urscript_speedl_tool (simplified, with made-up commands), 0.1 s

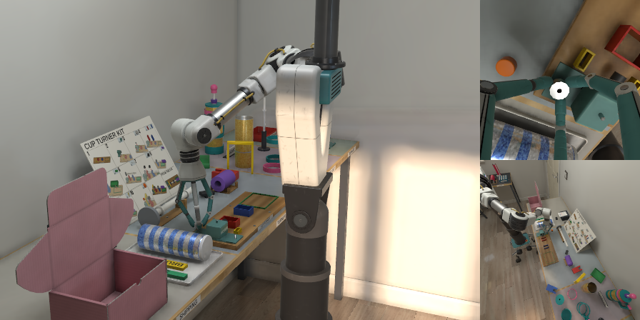R -123 823 1996, 11 99 -5, 91 -13 -40, 20, tips 0 -17 199, 13 7 200, -15 9 198. Base. Camera 869, 0 30 96, 100 0 0

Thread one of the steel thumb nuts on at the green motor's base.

speedl(in_tool([0.000, -0.007, 0.020, 0.01, 0.02, 0.13]), a=5)
rq_move(246)
set_thumb([0.000, 0.000, 0.000])
set_index([0.000, 0.000, 0.000])
set_middle([0.000, 0.000, 0.000])
set_base([0.000, 0.000, 0.00])
